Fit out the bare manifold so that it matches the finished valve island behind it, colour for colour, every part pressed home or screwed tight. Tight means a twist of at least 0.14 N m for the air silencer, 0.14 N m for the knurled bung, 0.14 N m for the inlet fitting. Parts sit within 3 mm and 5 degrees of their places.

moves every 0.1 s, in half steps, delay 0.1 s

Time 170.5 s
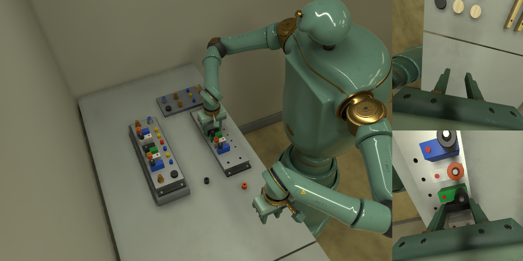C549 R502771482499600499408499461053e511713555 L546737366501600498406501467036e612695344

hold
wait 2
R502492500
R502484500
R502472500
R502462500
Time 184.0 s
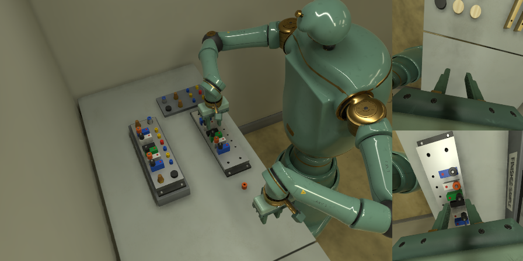C549 R505751471499600500408499460036e506700546 L546738366501600498406501467036e612695344

R546504404
R544504406
R544502408
R546500406
R546498406e528504407
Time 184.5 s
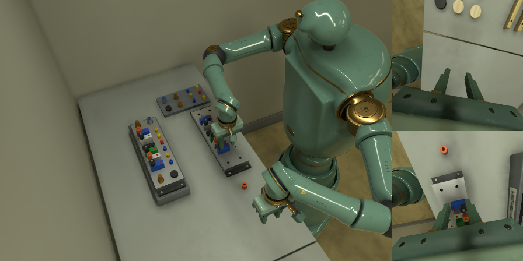C549 R518752444500600500408500460036e508699516 L546737366501600498406501467036e612695344

R548500406e536506407
R548506406e544506408
R546520412e548514416
R541536426
R526554453
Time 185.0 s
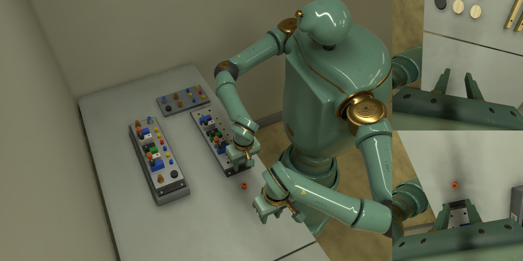C549 R530756421500600500408500460036e519702493 L546738366501600498406501467036e612695344

R509564480
R500560498
R498550502
R498534500
R500522500
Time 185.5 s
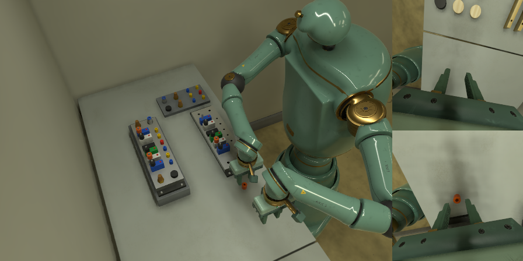C549 R531770418499600500408499460036e523710491 L546738366501600498406501467036e612695344

hold
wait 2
R500500500
hold
R502502502
R504508502
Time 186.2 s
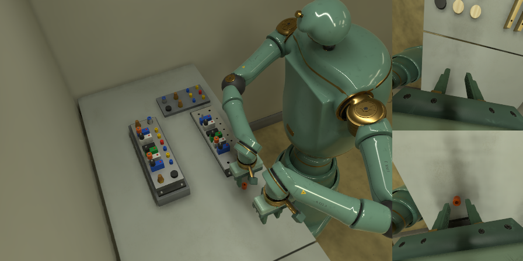C549 R531771418499600499408499460036e524711491 L546738366501600498406501467036e612695344

R504516504
R504520504
R504520504
R502522502
R500520500
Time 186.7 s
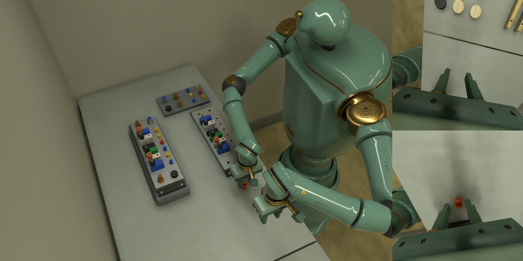C549 R532776419499600499408499460036e525714491 L546738366501600498406501467036e612695344

R500516500
R500510500
hold
hold
hold
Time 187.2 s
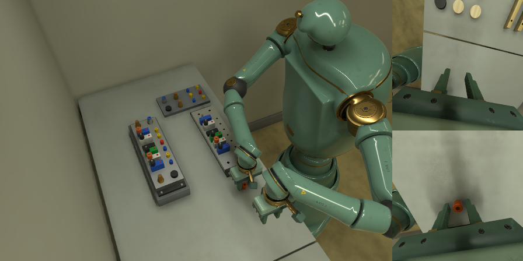C549 R531779419499600499408499460036e525716491 L546738366501600498406501467036e612695344

hold
hold
R500498500
hold
hold
hold
R502498500500500500464
hold
hold
R500500502
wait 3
